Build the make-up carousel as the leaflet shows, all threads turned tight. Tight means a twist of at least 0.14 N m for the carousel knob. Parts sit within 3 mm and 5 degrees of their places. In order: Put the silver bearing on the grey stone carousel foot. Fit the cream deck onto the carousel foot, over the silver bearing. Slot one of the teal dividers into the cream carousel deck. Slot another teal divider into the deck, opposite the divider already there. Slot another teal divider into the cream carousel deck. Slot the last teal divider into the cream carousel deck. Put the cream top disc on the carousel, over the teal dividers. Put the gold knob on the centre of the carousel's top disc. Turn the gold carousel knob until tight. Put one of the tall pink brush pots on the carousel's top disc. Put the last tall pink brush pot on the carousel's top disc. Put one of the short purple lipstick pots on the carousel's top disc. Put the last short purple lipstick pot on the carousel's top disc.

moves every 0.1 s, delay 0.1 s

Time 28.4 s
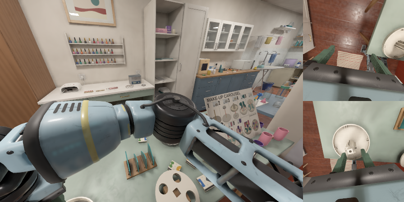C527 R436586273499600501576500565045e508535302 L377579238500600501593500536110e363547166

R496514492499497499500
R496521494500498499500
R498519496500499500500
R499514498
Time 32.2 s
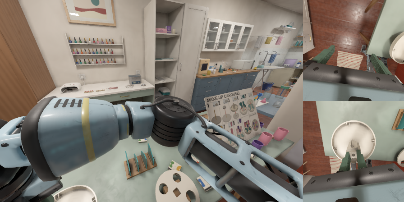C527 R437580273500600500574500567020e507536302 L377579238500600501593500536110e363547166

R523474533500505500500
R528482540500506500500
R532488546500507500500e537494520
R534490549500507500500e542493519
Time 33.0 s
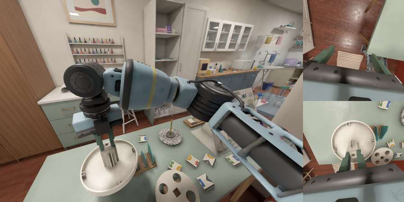C527 R462567310499600500585501553020e536530315 L377578238500600501593500537110e363547166

R534491550500507500500e532495505
R534490549500507500500
R534492549500507499500
R534490549501507500500
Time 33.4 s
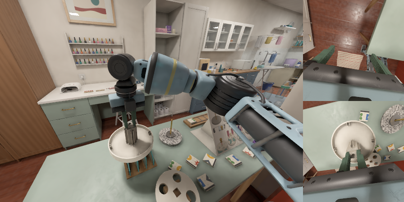C527 R477563331500600500590501543020e550526317 L377578238500600501593500536110e363546166

R533491548501507500500
R530492543500507500500e512497500
R524493535500505500500e507495499
R516495524501503500500
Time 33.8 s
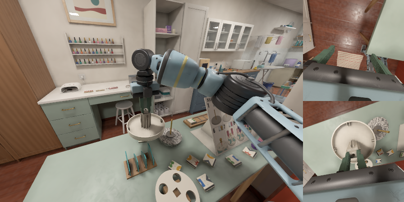C527 R490560350500600500594500534020e557527318 L377578238500600501593500536110e362547166

R509497513500502500500
R504497506
R501498503
R500499501
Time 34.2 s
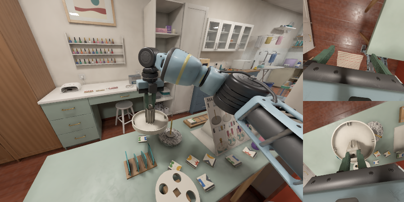C527 R494559356500600500595500532020e558526318 L377578238500600501593500536110e363547166

hold
hold
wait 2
R506500502
R513500504
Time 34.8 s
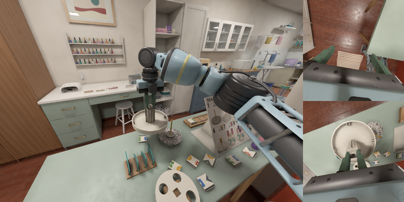C527 R494559356500600500595500532020e558526318 L377578238500600501593500536110e363546166

R524499508
R534499511501500499500
R539500512
R540500513e528501497
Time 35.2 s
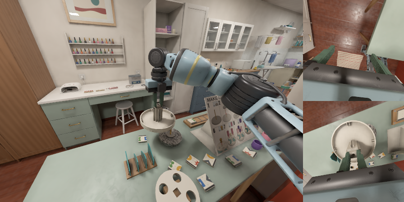C527 R506559360500600501595499532020e565527318 L377578238500600501593500536110e363546166

R539499512e525500497
R536499511e523500496
R526502508
R515504505
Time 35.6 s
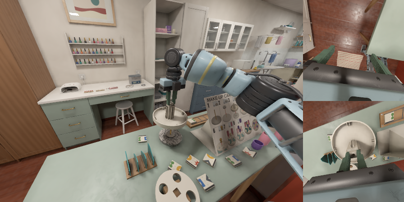C527 R522559365500600501595499532020e576528317 L377578238500600501593500536110e363547166

R506507502
R501508500
R499507500
R500504500
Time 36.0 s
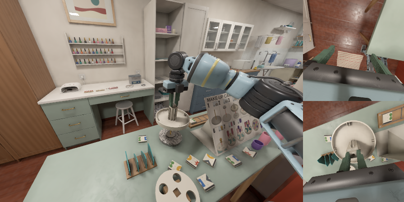C527 R524563366501600501595499532020e579530316 L377578238500600501593500536110e363546166

R500503500
R500502500
hold
hold
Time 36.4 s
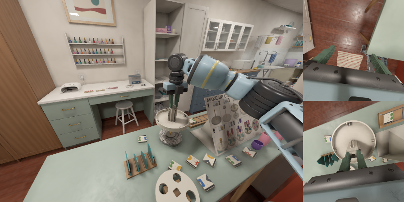C527 R524564366500600501595499532020e580530317 L377578238500600501593500536110e363546166

hold
R500506500
R500514500
R500525500
R500531500
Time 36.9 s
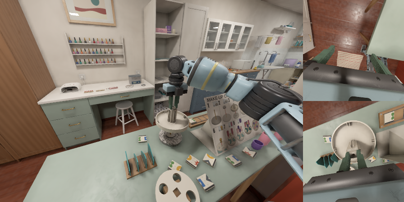C527 R524567366501600501595499532020e580532317 L377578238500600501593500536110e363547166

R500535500
R500535500e506513500
R500530500
R500523500
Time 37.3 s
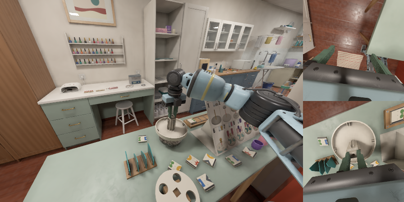C527 R524582366501600501595499532020e583539317 L377578238500600501593500536110e363547166

R500515500
R500508500
R500504500
R500502500
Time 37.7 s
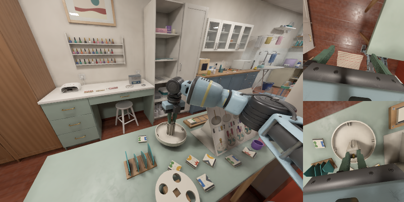C527 R524590366500600501595499532020e584542317 L377579238500600501593500536110e363547166

R500503500
hold
hold
R500503500500500499516
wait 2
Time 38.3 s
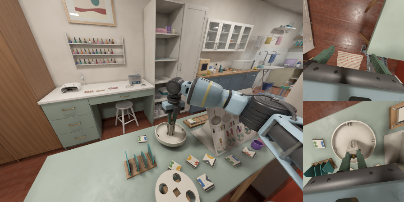C527 R524590366500600501595499532020e584542317 L377579238500600501593500536110e363547166

hold
hold
hold
hold
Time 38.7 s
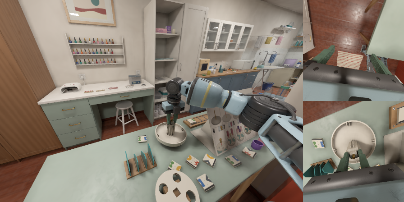C527 R524590366501600501595499532035e584542317 L377579238500600501593500536110e363547166

R500501500
hold
hold
R500493500
R500485500
